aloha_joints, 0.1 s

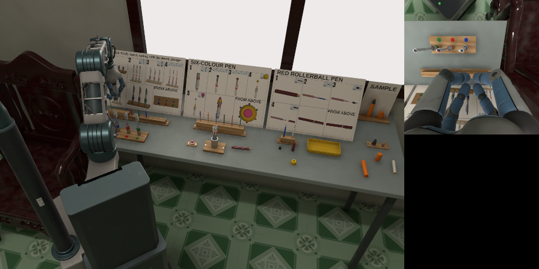R joints 22 1 31 82 0 68 -25, 620 -234 183, -1 0 -100, 100 4 -1, 16, tips 0 -17 157, 17 0 157, 0 18 158, -17 0 158. Torso joints 586. Base. Camera -788 61 1181, 64 -36 -68, -49 -87 -1
[0.380, 0.023, 0.545, 1.427, 0.001, 1.182, -0.444, 0.10, 0.000, -0.017, 0.157, 0.017, 0.000, 0.157, 0.000, 0.018, 0.158, -0.017, 0.000, 0.158, 0.586, 0.000, 0.000, 0.000]

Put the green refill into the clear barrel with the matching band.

[0.352, 0.010, 0.744, 1.148, -0.003, 1.253, -0.401, 0.10, 0.000, -0.017, 0.158, 0.018, 0.000, 0.158, 0.000, 0.018, 0.157, -0.017, 0.000, 0.157, 0.586, 0.000, 0.000, 0.000]
